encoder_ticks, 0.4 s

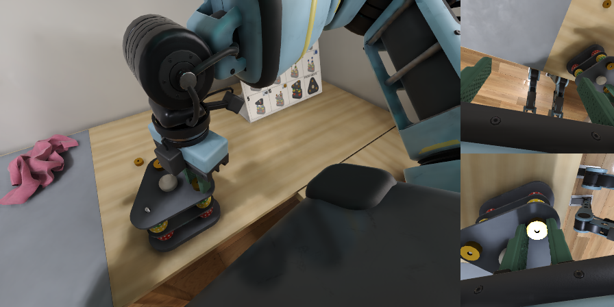R joints 154 34 -105 125 -67 79 160, 385 -111 149, 0 0 -100, -97 -26 0, 24. L joints 161 28 -91 72 -61 115 -129, 515 185 388, 0 0 -100, 0 -100 0, 110. Torso joints 308. Base. Head -38 48. Camera 206 -48 427, 53 -41 -75, -61 -79 0
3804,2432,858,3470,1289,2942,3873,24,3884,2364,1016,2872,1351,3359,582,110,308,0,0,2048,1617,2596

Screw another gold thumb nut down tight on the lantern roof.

3803,2433,859,3469,1288,2944,3866,34,3884,2364,1016,2872,1351,3359,582,110,308,0,0,2048,1617,2596
